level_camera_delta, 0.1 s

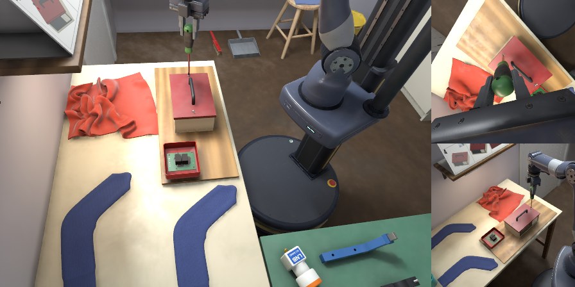R -42 564 869, 0 100 -1, 93 -1 -37, 32. Base. Camera 843, 6 80 60, 100 -8 0

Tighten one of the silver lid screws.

R500502500500505500468 B500500500
